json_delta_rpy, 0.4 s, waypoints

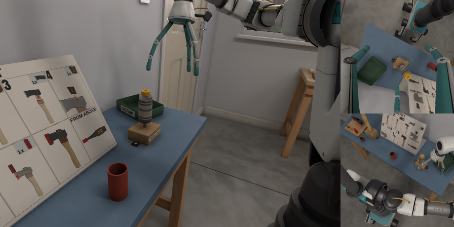R 409 -279 230, -6 17 -98, 21 97 16, 175, tips 0 -96 200, 83 48 200, -83 48 200. Camera 246 391 392, 23 -87 -43, -95 -29 8

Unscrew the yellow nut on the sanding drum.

{"arm": {"position": {"x": 31.4, "y": 31.0, "z": 28.7}, "rotation": {"roll": -9.6, "pitch": -3.0, "yaw": 0.2}}}
